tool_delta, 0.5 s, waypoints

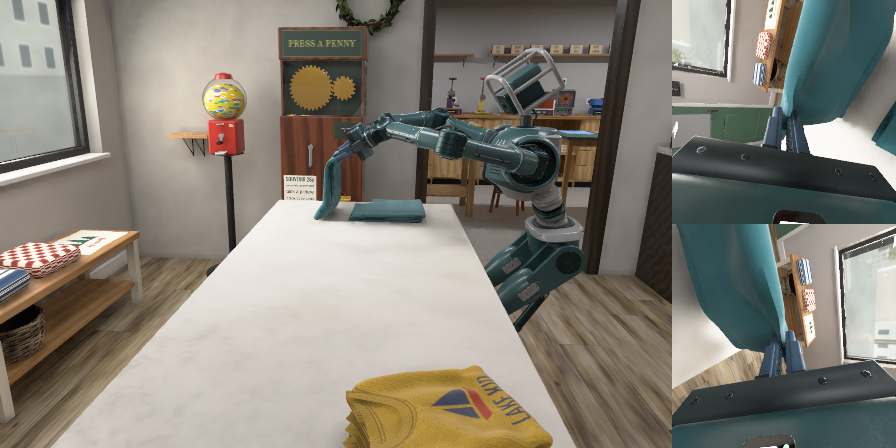R 28 264 2042, -85 52 -8, -52 -85 4, 7. L 7 263 1827, -83 52 20, 52 85 -4, 8. Base. Camera 1296, 0 27 96, 100 0 0

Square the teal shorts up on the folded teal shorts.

R502457484502501500497 L501544485498500500499 B500500500
